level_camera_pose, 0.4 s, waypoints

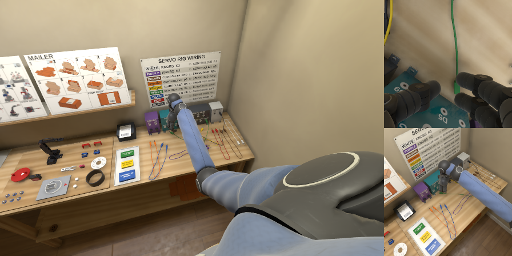R -114 858 862, -3 99 13, -68 7 -73, 19, tips 0 -21 176, 15 20 178, -15 20 178. Base. Head -34 45. Camera 943, 0 71 70, 100 0 0
R472714466497599513432507427019t500500500i500500500m500500500 B500500500 E500500

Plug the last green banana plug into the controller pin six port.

R467715464496599513435507424019 E501500
